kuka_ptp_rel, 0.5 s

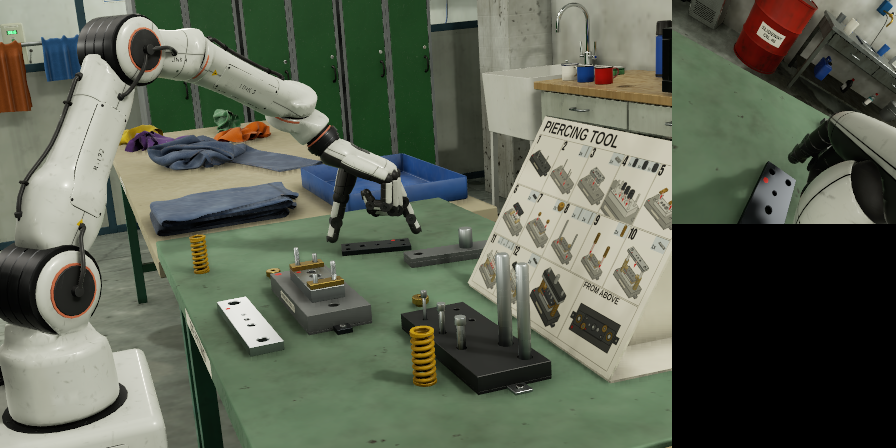R joints -38 27 88 -57 57 62, 658 347 41, 2 -1 -100, 96 -27 2, 99, tips 22 -16 175, 21 147 177, 9 62 105, -14 57 94, -30 55 84. Torso joints 397. Base. Camera 128 -1206 469, 27 93 -24, 95 -30 -9

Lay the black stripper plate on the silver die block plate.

PTP_REL {A1 0.08, A2 1.20, A3 0.90, A4 0.02, A5 -2.01, A6 2.10}
GRIP(99.2)
